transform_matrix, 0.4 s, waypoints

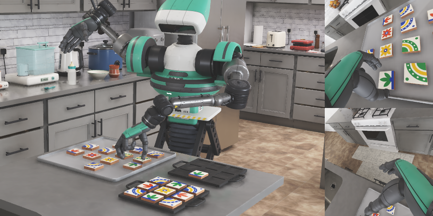R 415 -318 419, 77 23 -59, 4 -95 -31, 96, tips 15 -12 123, 21 106 124, 4 106 125, -13 107 122, -28 104 102. L 578 29 50, 0 -1 -100, -27 96 -1, 58, tips 15 -10 124, 23 -83 125, 6 -83 125, -10 -40 66, -21 -39 60. Base. Camera 2230 836 632, -90 -38 -21, -39 92 3
right matrix: 0.634 0.038 0.772 0.415 -0.220 -0.949 0.227 -0.318 0.741 -0.314 -0.593 0.419; gripper: 0.096; thumb: 0.015 -0.012 0.123; index: 0.021 0.106 0.124; middle: 0.004 0.106 0.125; ring: -0.013 0.107 0.122; little: -0.028 0.104 0.102
left matrix: -0.963 -0.270 0.002 0.578 -0.270 0.963 -0.007 0.029 0.000 -0.007 -1.000 0.050; gripper: 0.058; thumb: 0.015 -0.010 0.124; index: 0.023 -0.083 0.125; middle: 0.006 -0.083 0.125; ring: -0.010 -0.040 0.066; little: -0.021 -0.039 0.060
base: 0.000 0.000 0.000

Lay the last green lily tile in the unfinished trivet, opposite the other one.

right matrix: 0.634 0.037 0.773 0.415 -0.221 -0.949 0.226 -0.318 0.741 -0.314 -0.593 0.420
left matrix: -0.753 -0.658 0.006 0.577 -0.658 0.753 -0.002 0.027 -0.003 -0.005 -1.000 0.049; thumb: 0.015 -0.011 0.124; little: -0.021 -0.039 0.059
